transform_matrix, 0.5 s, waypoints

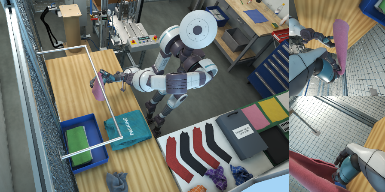R 651 -239 212, 75 65 13, 65 -76 6, 30, tips 21 33 153, 30 83 155, 6 83 155. L 620 -193 435, 71 -67 20, 16 43 89, 0, tips 19 -51 152, 32 -64 155, 5 -57 153. Base. Camera 1042 704 1669, -41 -39 -82, -85 49 19
right matrix: -0.139 0.647 0.749 0.651 -0.037 -0.760 0.649 -0.239 0.990 0.063 0.130 0.212; gripper: 0.030; thumb: 0.021 0.033 0.153; index: 0.030 0.083 0.155; middle: 0.006 0.083 0.155
left matrix: 0.685 0.159 0.712 0.620 0.600 0.433 -0.673 -0.193 -0.415 0.888 0.201 0.435; gripper: 0.000; thumb: 0.019 -0.051 0.152; index: 0.032 -0.064 0.155; middle: 0.005 -0.057 0.153
base: 0.000 0.000 0.000

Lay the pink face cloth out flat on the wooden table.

right matrix: -0.139 0.647 0.750 0.650 -0.037 -0.760 0.649 -0.239 0.990 0.063 0.129 0.211; gripper: 0.013; thumb: 0.021 0.041 0.153; index: 0.030 0.072 0.155; middle: 0.006 0.074 0.155
left matrix: 0.685 0.158 0.711 0.620 0.600 0.432 -0.673 -0.193 -0.414 0.888 0.201 0.435; thumb: 0.025 -0.081 0.138; index: 0.028 -0.038 0.143; middle: 0.007 -0.050 0.148
